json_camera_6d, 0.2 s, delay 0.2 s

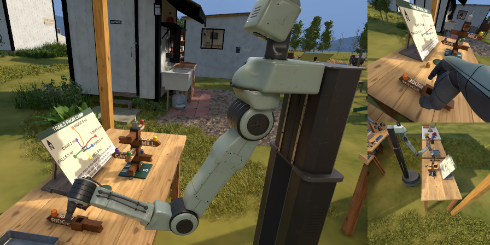R -433 347 904, -47 81 34, 5 -36 93, 39, tips 19 17 148, 19 96 150, 8 53 89, -14 48 79. Base. Camera 740, 5 -94 -33
{"arm": {"position": [-0.433, 0.347, 0.904], "rotation": [-0.880, -0.457, -0.129, 0.052, -0.362, 0.931], "gripper": 0.039, "thumb": [0.019, 0.017, 0.148], "index": [0.019, 0.096, 0.150], "middle": [0.008, 0.053, 0.089], "ring": [-0.014, 0.048, 0.079]}, "base": [0.000, 0.000, 0.000]}

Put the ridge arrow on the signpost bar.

{"arm": {"position": [-0.408, 0.353, 0.895], "rotation": [-0.827, -0.558, -0.070, 0.162, -0.355, 0.921], "gripper": 0.039, "thumb": [0.019, 0.016, 0.148], "index": [0.019, 0.096, 0.150], "middle": [0.008, 0.053, 0.090], "ring": [-0.014, 0.049, 0.079]}, "base": [0.000, 0.000, 0.000]}
